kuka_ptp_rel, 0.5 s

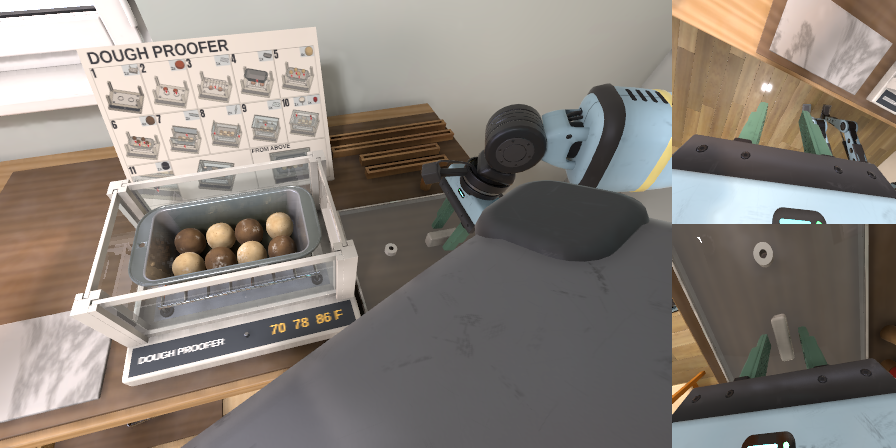R joints 124 98 -117 132 83 -70 -32, 318 -401 47, 7 16 -98, 92 -40 0, 40. L joints 125 78 -87 114 95 -97 27, 432 409 213, 9 -2 -100, -17 -99 0, 45. Torso joints 424. Base. Head -36 52. Camera 166 -44 505, 50 -36 -79, -58 -81 0

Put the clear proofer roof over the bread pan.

R: PTP_REL {A1 -0.78, A2 -0.42, A3 -0.62, A4 -0.41, A5 -0.72, A6 1.23, A7 0.10}
R: GRIP(0.2)
